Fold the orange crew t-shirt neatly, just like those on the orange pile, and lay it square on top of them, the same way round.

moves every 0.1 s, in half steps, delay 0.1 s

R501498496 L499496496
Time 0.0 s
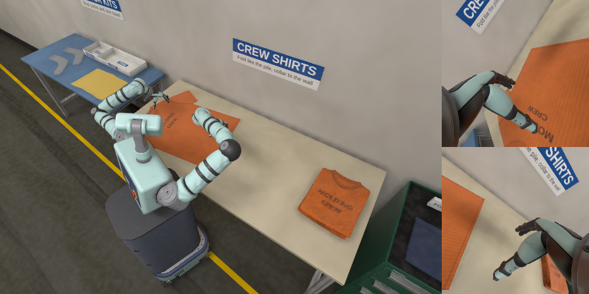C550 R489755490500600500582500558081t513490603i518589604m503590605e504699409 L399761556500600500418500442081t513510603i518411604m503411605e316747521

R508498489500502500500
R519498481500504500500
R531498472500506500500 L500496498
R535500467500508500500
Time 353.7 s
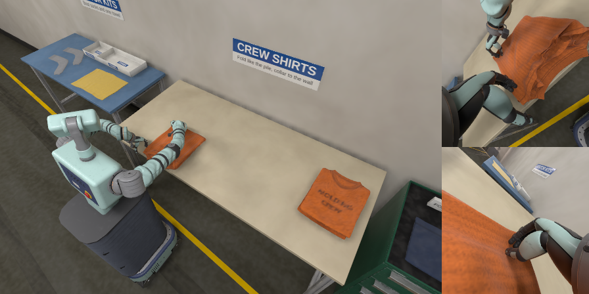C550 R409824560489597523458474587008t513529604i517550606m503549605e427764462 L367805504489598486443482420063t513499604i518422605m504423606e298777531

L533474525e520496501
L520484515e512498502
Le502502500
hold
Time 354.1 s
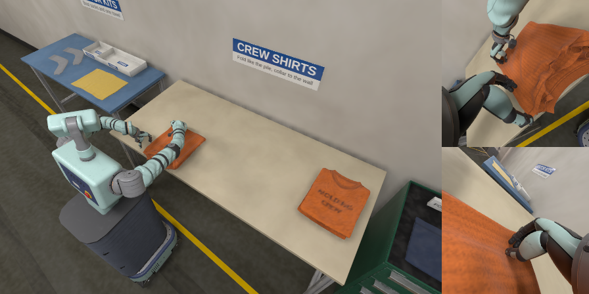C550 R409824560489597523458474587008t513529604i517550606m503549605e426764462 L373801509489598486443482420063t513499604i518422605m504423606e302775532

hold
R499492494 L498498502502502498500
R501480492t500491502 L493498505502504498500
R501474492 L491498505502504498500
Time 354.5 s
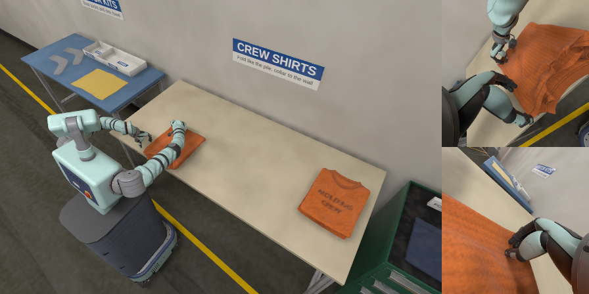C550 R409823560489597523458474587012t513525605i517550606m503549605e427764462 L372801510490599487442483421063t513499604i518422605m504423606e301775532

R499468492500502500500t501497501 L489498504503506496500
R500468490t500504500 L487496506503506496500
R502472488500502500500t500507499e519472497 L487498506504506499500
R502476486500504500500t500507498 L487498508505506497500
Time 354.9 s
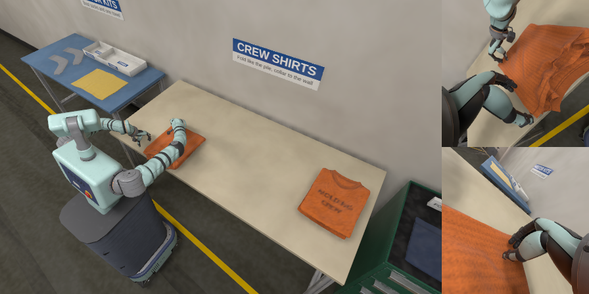C550 R409817559489597523459474587014t513523606i517550606m503549605e433758461 L370801512492599489438486423063t513499604i518422605m504423606e296777531

R501480480500506500500 L486498510503508496500
R501482470498508500500t500502499 L486498510503508496500
R501484464496508499500t500501500 L484498510505508497500
R500486458496510499500 L482498511505508497500
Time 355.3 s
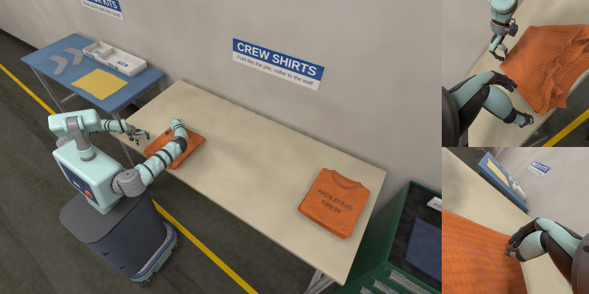C550 R410814555491597523463475590009t513528604i517550606m503549605e438748460 L367801515494599491433489426063t513499604i518422605m504423606e290780529

R499488451494512499500 L482498511505508497500e468516483
R500490449492512499500 L482498511505508497500
R502490448492512497500 L482498513505508497500
R504494450494514497500 L482500513505508497500
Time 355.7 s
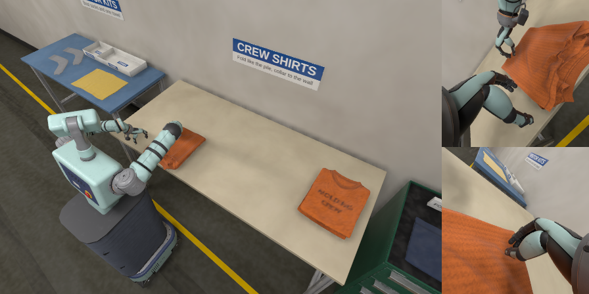C550 R410812545493598520471479593008t513529605i517550606m503549605e433726462 L363801518496600495428494431063t513499604i518422605m504423606e283782526

R503498454494514497500 L484500512505510495500
R501502456494512497500e476470500 L484498512505510495500
R501506454494512499500e497482495 L484496512505508497500
R503510454494512499500e503488494 L486498512505508497500
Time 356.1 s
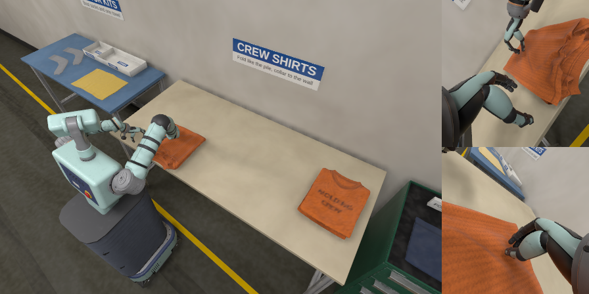C550 R411812535497598517481482597008t513529605i517550606m503549605e423713464 L359802522500600498423498436063t513499604i518422605m504423606e274783523

R500512458494510497500e500494498 L486498510503508496500
R499514465496508499500e502502500 L484498510503506496500
R498514473498506500500e506508501 L484498510505506497500
R499518482e508514503 L486498510505508497500
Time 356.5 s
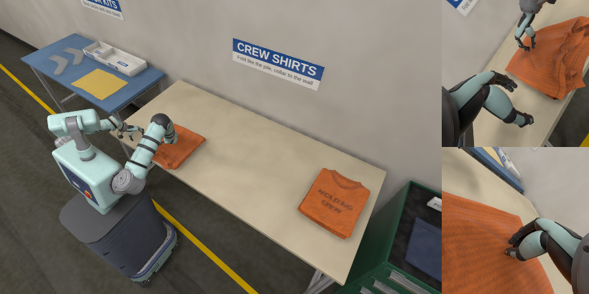C550 R412814527498599515488485598008t513529605i517550606m503549605e423710463 L356802524502600500420502440063t513499604i518422605m504423606e267783521

R500518490e505518507 L489498508505508497500
R501520494e505522505 L491498507
R501522496e505522505 L491496507502504498500
R499522496e505528507 L491496505502506498500
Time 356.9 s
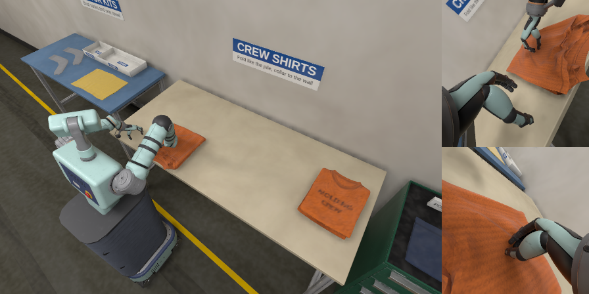C550 R412820525499599514489486598008t513529605i517550606m503549605e424714464 L353802527504600503417505444063t513499604i518422605m504423606e262782519

R499524496 L491500503502504498500
R500512498 L496498501
hold
L500498498500500500500
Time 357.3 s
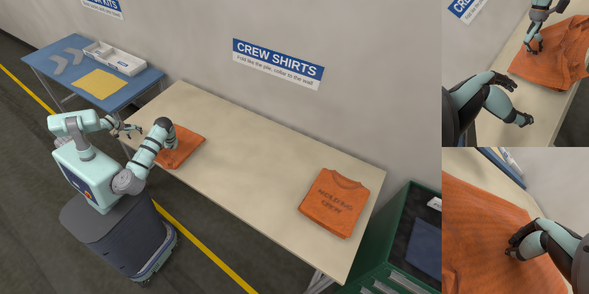C550 R412824525499599514489486598008t513529605i517550606m503549605e424718465 L352802528506600504416507447063t513499604i518422605m504423606e259782517

hold
Rt500499500
R497502493
R494502487i501500499
R491500482
R489500480 L500496498
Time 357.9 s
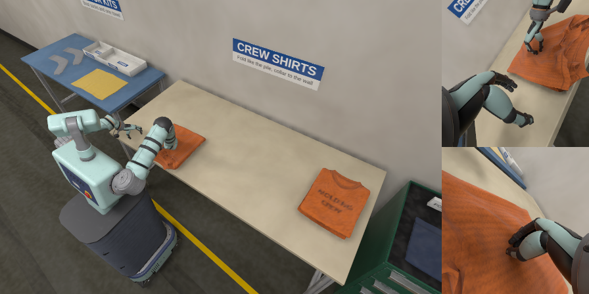C550 R411824524499599514489486598006t512531604i518550605m503549605e424718465 L352802528506600504416507447063t513499604i518422605m504423606e259782516

R487500478t501496501e500500500
R485500478e500500500
R484500475t501495501i499500501e496498501
R484500473e496498501
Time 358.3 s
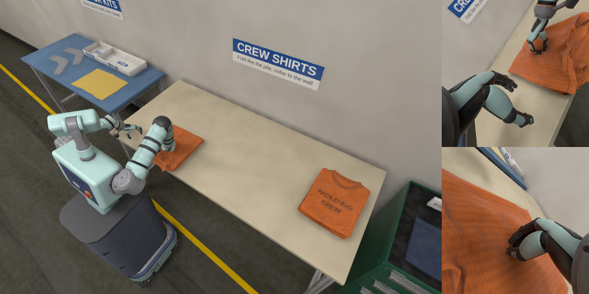C550 R408824520499599514489486598006t512531604i518550605m503549605e423716465 L352802528506600504416507447063t513499604i518422605m504423606e259781516

R484500475t502495502e491498503
R484500475t502494502e491498503
R484500473m501501500e496498501
R486500476e496498501
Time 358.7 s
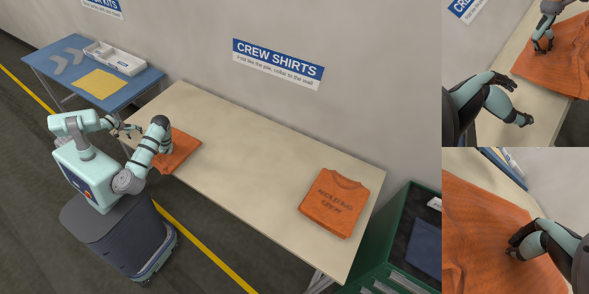C550 R405824515499599514489486598007t512530604i517550606m503549605e421715465 L352802528506600504416507447063t513499604i518422605m504423606e259781516

R487500480e493502503
R487500480t502494501
R489500482m499500500
R490498484
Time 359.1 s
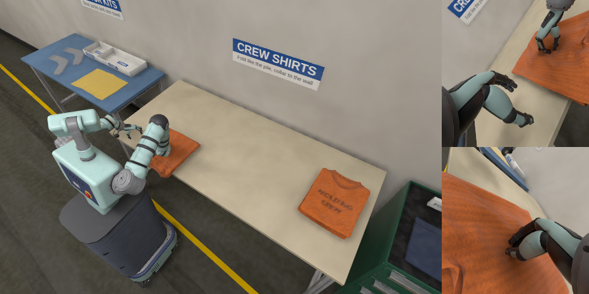C550 R402824511499599514489486598007t513530604i517550606m504550605e419714466 L352802528506600504416507447063t513499604i518422605m504423606e259782517

R496490489t501494502
R499482494
R503474496502502500500
R505468497502504500500t500499500
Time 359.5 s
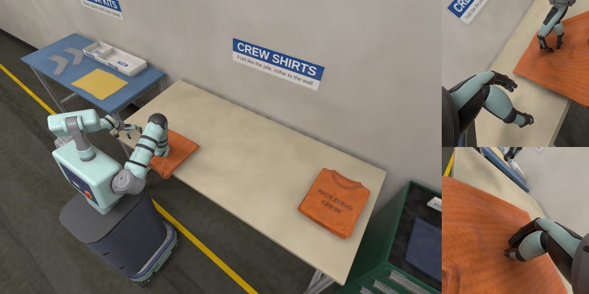C550 R401822509499599514489486598012t514525606i517550606m503550605e419712465 L352802528506600504416507447063t513499604i518422605m504423606e259782517

R507464495502504500500t499504499
R511464494502504500500
R517466493504504501500t499504499
R524468491504506501500e521478481
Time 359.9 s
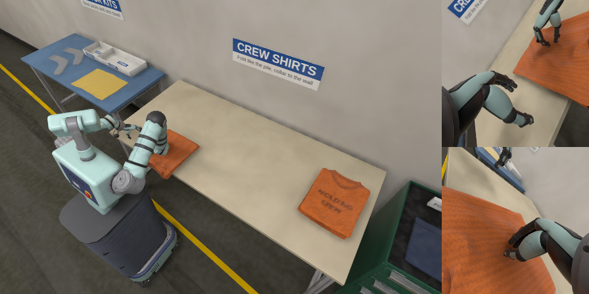C550 R402815509499599516492484598011t513527605i517550606m503550605e419706463 L352802528506600504416507447063t513499604i518422605m504423606e259782517

R528470488502508500500e528482478
R530472486504508501500e536486475
R532478487504508501500e538492475
R532482487502508500500e534494477
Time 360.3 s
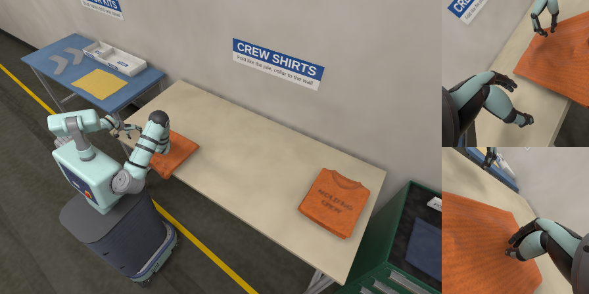C550 R408809507500598519498481598009t513528605i517550606m503550605e425701457 L352802528506600504416507447063t513499604i518422605m504423606e259782516

R528486488502506500500e529498480
R522488491502506500500e525498484
R511492494e513502492
hold
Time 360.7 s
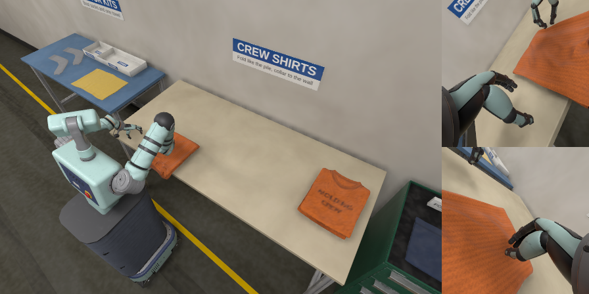C550 R414806505500598520503480598009t513528605i517550606m503550605e431699453 L352802528506600504416507447063t513499604i518422605m504423606e259781516

R501498496
hold
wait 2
R502498498
hold
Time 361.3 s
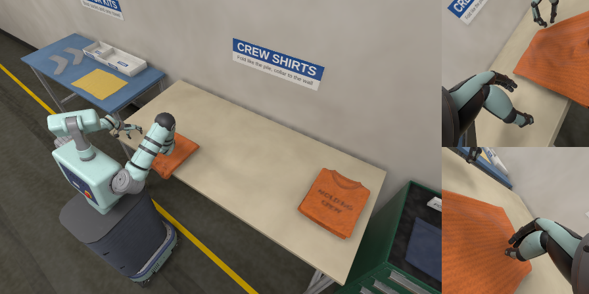C550 R415806505501598520503480598009t513528605i517550606m503550605e432699452 L352802528506600504416507447063t513499604i518422605m504423606e259781516

hold
hold
B496500500
B486501500
B473501499
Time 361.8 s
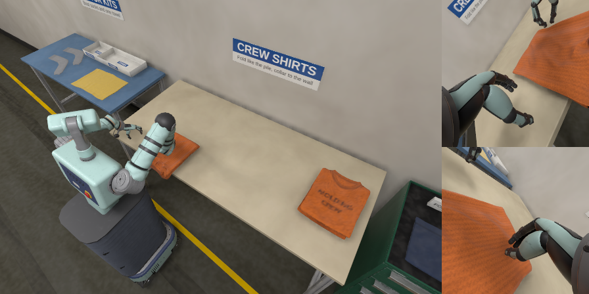C550 R415806505500598520503480598009t513528605i517550606m503550605e432699452 L352802528506600504416507447063t513499604i518422605m504423606e258781516

R496492489502500498500 B460502497
B450502496
B444502497
R500496498 B443503497
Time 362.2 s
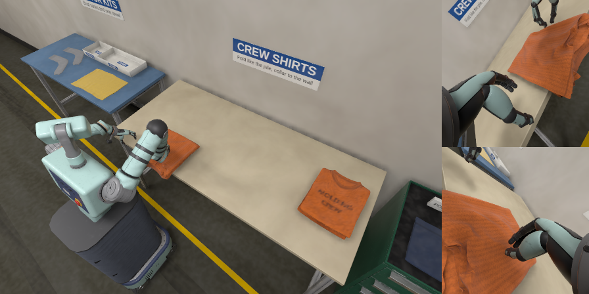C550 R405806490501598521504479598009t513528605i517550606m503550605e422699438 L342802515506600504415507447063t513499604i518422605m504423606e249781503

B446503496
B453502497
B463502498
B476501499
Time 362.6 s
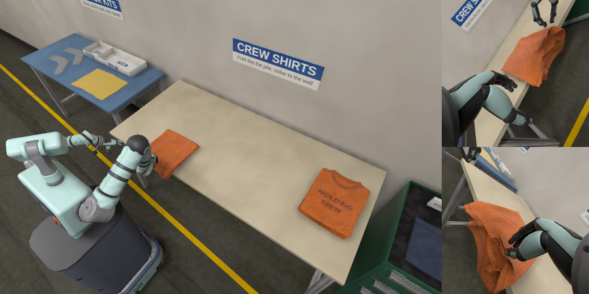C550 R391805470501598521505479598009t513528605i517550606m503550605e408700418 L328802495506600504415507448063t513499604i518422605m504423606e236782485

B490500499
hold
hold
hold
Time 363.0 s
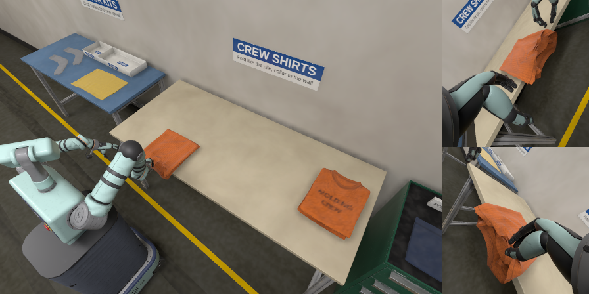C550 R388805465501598521505479598009t513528605i517550606m503550605e404700413 L325802490506600504415507448063t513499604i518422605m504423606e232782480

hold
hold
hold
hold
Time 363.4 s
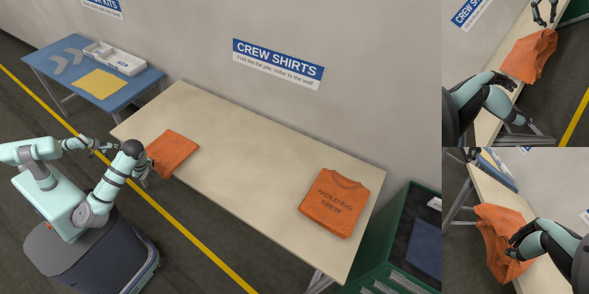C550 R388805466501598521505479598009t513528605i517550606m503550605e404699413 L325802490506600504415507448063t513499604i518422605m504423606e232781481

R502500500
hold
R501496496t500498500i500502500m500502500 Lt500502500i500498500m499498499
R510492487500496500500t500492500i500508500m500508500e523502483 L503498496503498496500t500506500i500494500m499494499
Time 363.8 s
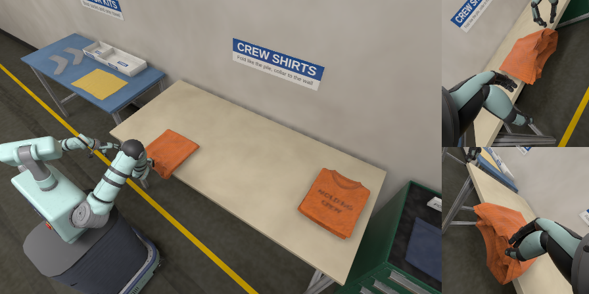C550 R388806466501598521505479598009t513528605i517550606m503550605e404700413 L326802491506600504415507448063t513499604i518422605m504423606e232781481

R521490481500492500500t500487500i500513500m500513500e543506468 L505500495505496495500m500494500
R530490474500490500500t500483500i500517500m500516500e553508458 L509500495505496493500
R537488471500488500500t500482500i500518500m500518500e557508448 L511502496507496493500
R539488470500486500500t500481500i500518500m500518500e558506438 L511504496507494491500
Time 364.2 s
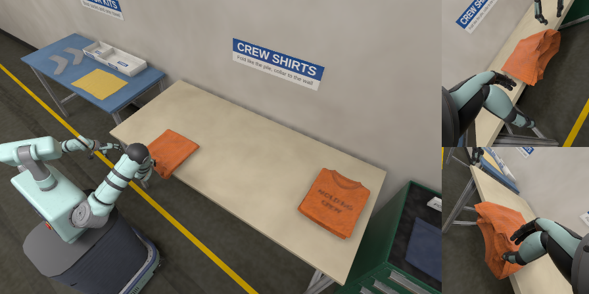C550 R392804463500598521500479598032t513517605i517562606m503562605e412700406 L327803491510599506416511447075t512504604i518417605m504417605e232784479

R541486468500486500500t500483500i500516500m500516500e560510428 L511504496508494489500
R544484464500486500500i500510499e557508420 L513504496510494489500
R546484463500484502500t500495499e551512417 L513504496510494489500
R546484461500482502500 L513506494510494487500
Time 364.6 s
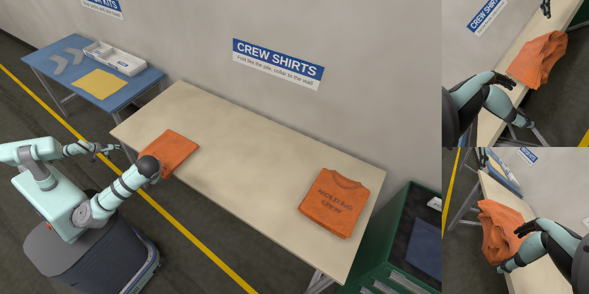C550 R401802456499598521490479597074t512496605i517583606m503582605e424701391 L329804490516598513420521444076t512505604i518416605m504416605e233790474

R548482461500482500500 L513506494510492487500
R548484463500484500500 L513506496510492487500
R546486465500484502500 L513506496508494487500
R544486466500484502500 L512504498508494489500
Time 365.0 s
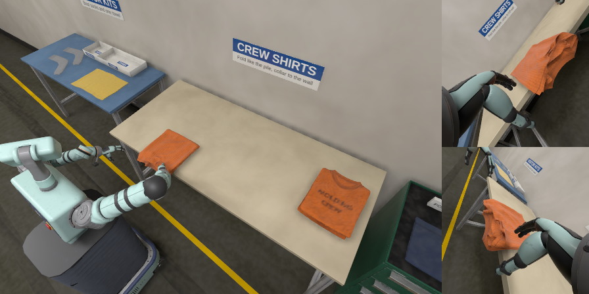C550 R412799447495598520477479595076t513495604i517584605m503583605e434707369 L333806490525595521425532442076t512505604i518416605m504416605e234796468

R544484466500486500500 L510504498510494489500
R541486468500486498500 L509504495508494489500
R533486471500486500500 L507504495507496491500
R526486478502488500500 L506504499507496493500
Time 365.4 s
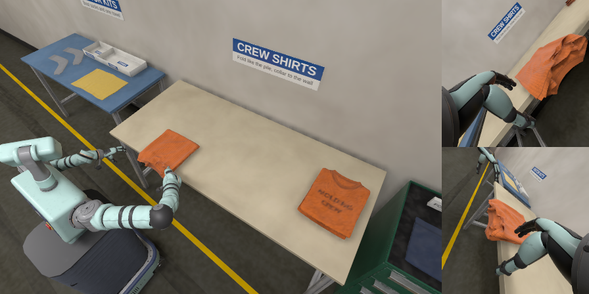C550 R422796440493598519466480592076t513495604i517584605m503583605e438721348 L336807490531591527431542441076t512505604i518416605m504416605e235801462

R521488485502492500500 L506502499505496495500
R511494492 L502500498503498496500
hold
hold
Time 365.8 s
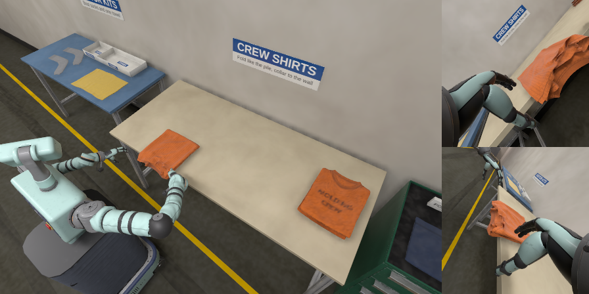C550 R427794436492598519460479589076t513495604i517584605m503583605e438724343 L337808489534588532434547441076t512505604i518416605m504416605e236803459

R496496499
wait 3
R496498499
hold
hold
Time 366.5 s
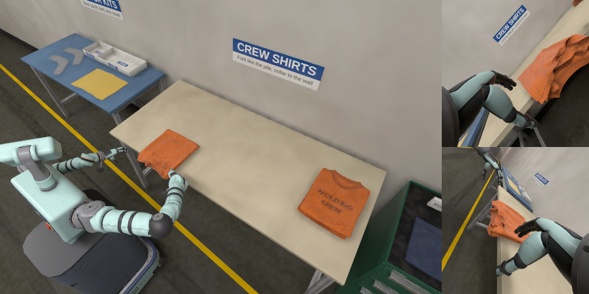C550 R427795436492598519460479589076t513495604i517584605m503583605e438724343 L337808489534588532434547441076t512505604i518416605m504416605e236803459

hold
R494498499500498500500
R486504498496494499500
R468518495492490501500
R448532494488484500500e509524522
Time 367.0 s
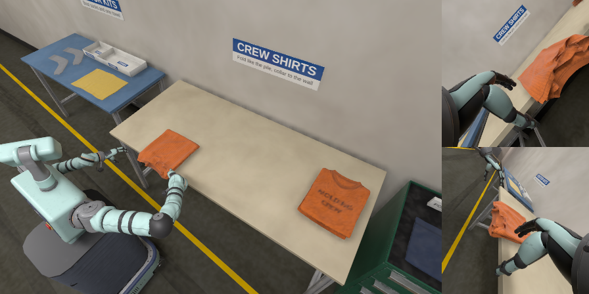C550 R426795436491598518458480589076t513495604i517584605m503583605e438725343 L337808489534588532434547441076t512505604i518416605m504416605e236803459

R434542492484478498500e510542526 Le502502500
R423552488482474497500e512554530
R413556487484476496500e509564534
R411558488487480492500e505582531
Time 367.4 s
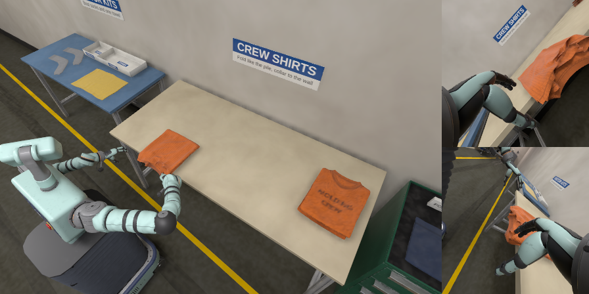C550 R412805434490599505445491583076t513495604i517584605m503583605e440732349 L337808490535588532434547441076t512505604i518416605m504416605e236803459

R416552495494486489500e500592526
R424544507502496488500e493600517
R436528519512510488500e481610507
R451510531522526489500e471616492
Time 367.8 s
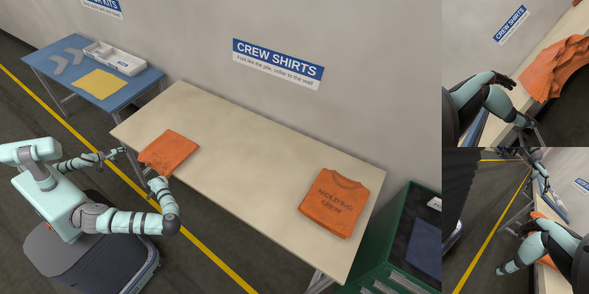C550 R394818433497600498436500577076t513495604i517584605m503583605e440752354 L337808489534588532434547441076t512505604i518416605m504416605e236804459

R470496538527542494500e459618480
R491484535532558501500e447614466
R514474528534568505500e438604456
R535468520535572507500
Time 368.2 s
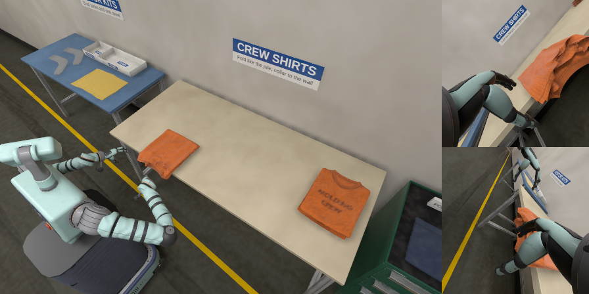C550 R387818442504599516462486592076t513495604i517584605m503583605e432777350 L337808490535588532434547441076t512505604i518416605m504416605e236803459

R552464506535572507500
R560464493531566507500
R557470484527556506500e447544462
R545476483522544503500e460530472
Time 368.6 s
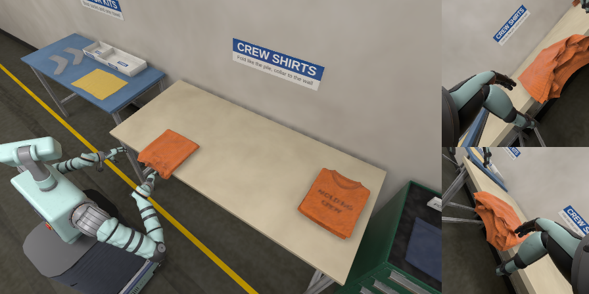C550 R398810444511592536515462591076t513495604i517584605m503583605e417794340 L337808490535588532434547441076t512505604i518416605m504416605e236803459

R530484486514528500500
R513492494506512499500
hold
hold
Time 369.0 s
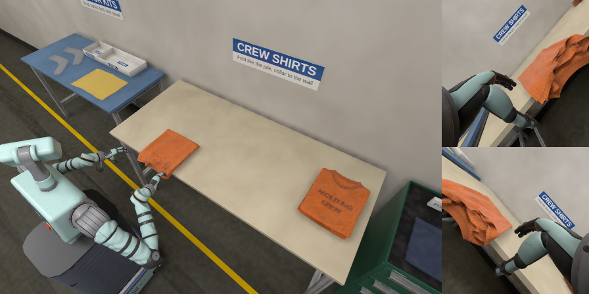C550 R406807442518588543536453581076t513495604i517584605m503583605e411799335 L337808490535588532434547441076t512505604i518416605m504416605e236803459

L500498498500500498500i500501500m500501500
R496502499504498499500t500495499i500505500m500506500 L500502498503502494500t500505500i500495500m500495500
R492508501510494498500 L498506498505506493500t500506499i500494499m500494500
R490510502513490496500i500504499 L499508496507510491500
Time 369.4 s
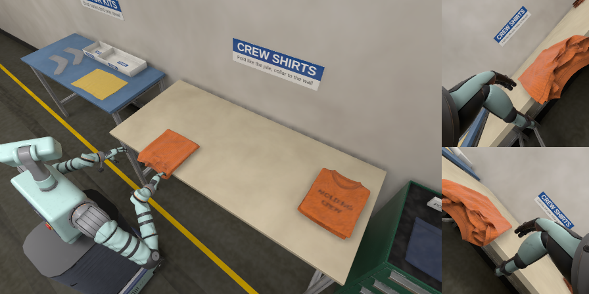C550 R406807442519588544535452580078t512494604i517585605m503585605e411799335 L338809490536587532435549442077t512506604i518416605m504416605e235803458

R489512504515490494500 L501510496510510487500
R489514506517490495500 L502512498510510485500
R489514506519488495500 L504514499511510483500
R489516506519488493500 L504514499513512482500
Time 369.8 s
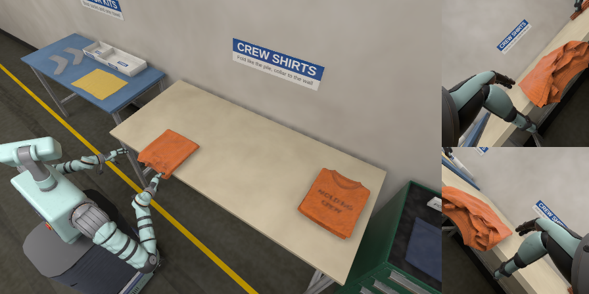C550 R403811444519581555527442577081t512490603i517589604m503589605e408799330 L338811489546581535436558450081t512510603i518411604m504411605e230802455

R491518509521490493500 L504516499513512482500
R491518509523490493500 L506518499513510480500
R489520508525490494500 L506518499515508480500
R489520508525492494500 L506518501515508478500
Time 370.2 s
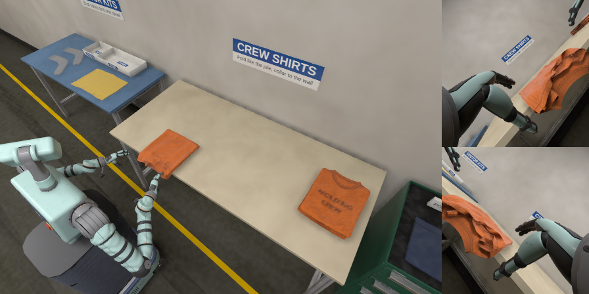C550 R401814446517570569518429568081t512490603i517589604m503589605e400803327 L340815490560570538441571462081t512510603i518411604m504411605e228804447

R491520509525496494500 L508518501514506478500
R490520511527498494500 L508518501514502478500
R492522511527498494500 L510520503514502476500
R494522511525498496500 L511520506514502478500
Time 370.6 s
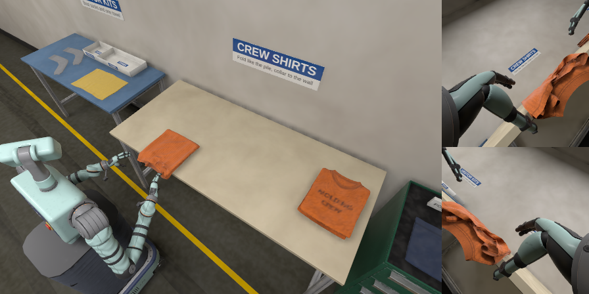C550 R399819449517554582511416553081t512490603i517589604m503589605e376813329 L342819490572555542453584472081t512510603i518411604m504411605e237812429

R498520514525498496500e407514567 L511520506514500478500
R500518516525500496500e437508565 L514518504514500478500
R502516516525500496500e476506553 L515516506512500477500
R504512515525500496500e504504541 L515514506511502479500
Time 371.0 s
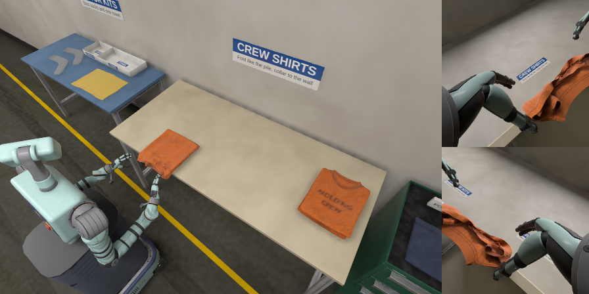C550 R399824452518537591507407536081t512490603i517589604m503589605e354817343 L345824492581537546468593482081t512510603i518411604m504411605e254817416

R504512515523500495500e517504535 L513514506511502481500
R504512513519498497500e521504532 L513512506509500483500
R506510511517498496500e522504530 L511510506508500485500e524504526
R506508511515500496500e522502528 L511508506508500485500e515502533
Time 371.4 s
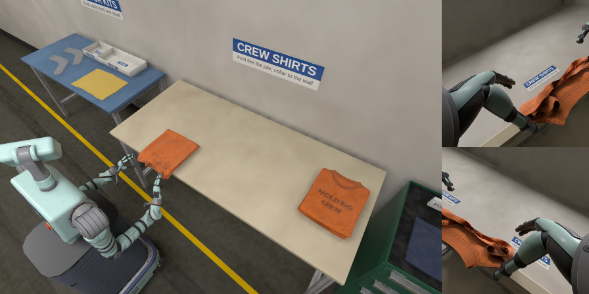C550 R400827456518520596504402520081t512490603i517589604m503589605e357818352 L349827494585520548482598490081t512510603i518411604m504411605e264818418

R505506509512500498500e521502523 L507508505506500489500
R501502504e514500512 L504504503503500494500
R500500500502500500500
hold
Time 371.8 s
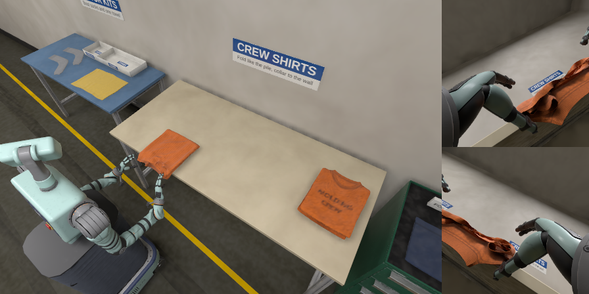C550 R401829458519511598502401511081t512490603i517589604m503589605e361818356 L351829495587511549491599494081t512510603i518411604m504411605e267819424

hold
hold
hold
hold
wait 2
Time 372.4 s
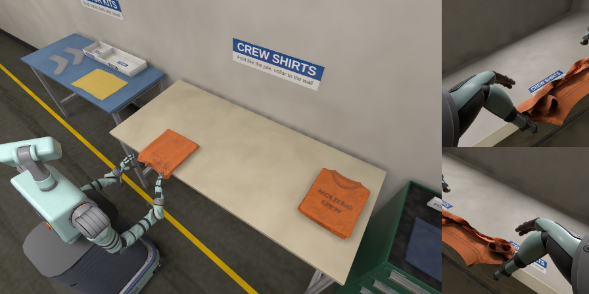C550 R401829458519511598502401510081t512490603i517589604m503589605e361818356 L351829495587511549491599494081t512510603i518411604m504411605e267818424

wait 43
R501498504 L504500503
R505498509e513502506 L507502507e501502520
R504498511e519502505 L509504509e498500524
R506500511e517500507 L509504509e503500523
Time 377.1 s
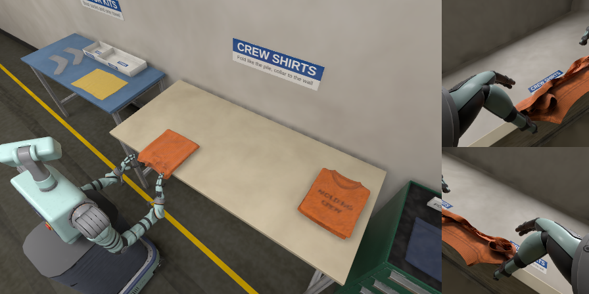C550 R402829460519510598502401510081t512490603i517589604m503589605e362818357 L352830496587511549491599494081t512510603i518411604m504411605e268819425

R506500511 L509502507e507498517
R506498511 L509500509e512500516
R506498513 L511500510
R506498515 L511500510
